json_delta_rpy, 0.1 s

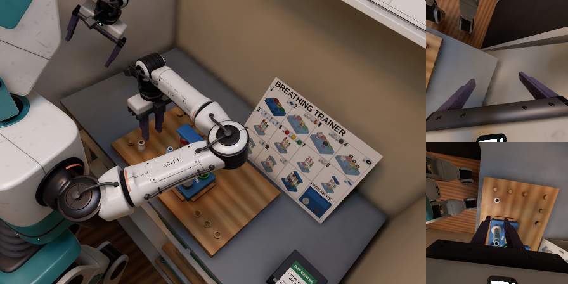R 388 -123 167, 0 0 -100, 98 -21 0, 39. L 455 194 271, -12 44 -89, -30 84 45, 128. Base. Camera -121 -554 993, 57 25 -78, 55 -82 14

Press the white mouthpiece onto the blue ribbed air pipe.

{"right": {"position": {"x": 0.4, "y": 13.0, "z": -17.5}}}
